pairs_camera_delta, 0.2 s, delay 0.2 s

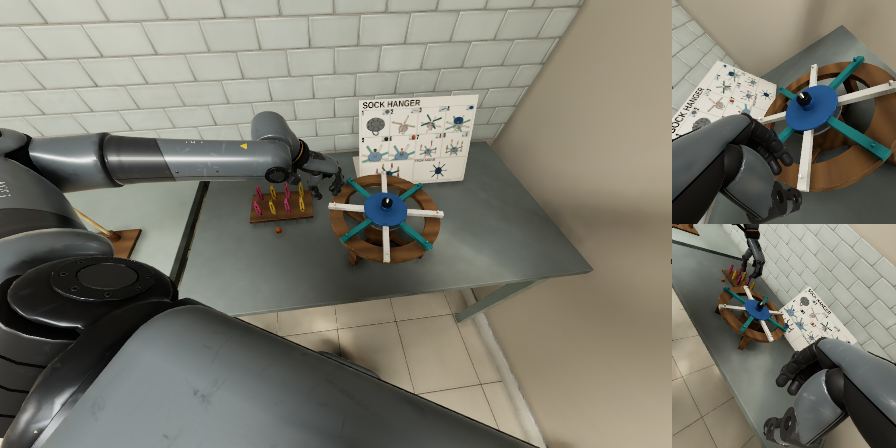R 521 64 313, 0 58 82, -53 -69 49, 38, tips 17 20 124, 26 74 124, 6 74 124, -13 40 67. L -26 -86 621, 0 58 81, -88 38 -27, 27, tips 17 -25 123, 26 -69 124, 6 -69 124, -13 -40 67. Base. Camera 1444, 0 -58 -81

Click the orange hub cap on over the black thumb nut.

R: position x=+1 y=+0 z=+0 rotation rx=+0.0 ry=+0.0 rz=+0.0 grip=+1 thumb thumb_x=+0 thumb_y=-1 thumb_z=+0 index index_x=+0 index_y=+0 index_z=+0 middle middle_x=+0 middle_y=+0 middle_z=+0 ring ring_x=+0 ring_y=+0 ring_z=+0 | L: position x=-108 y=+25 z=+39 rotation rx=-0.1 ry=+12.8 rz=+17.8 grip=+1 thumb thumb_x=+0 thumb_y=+0 thumb_z=+0 index index_x=+0 index_y=-1 index_z=+0 middle middle_x=+0 middle_y=+0 middle_z=+0 ring ring_x=+0 ring_y=+0 ring_z=+0 | base forward=+0 left=+0 turn_left=+0.0
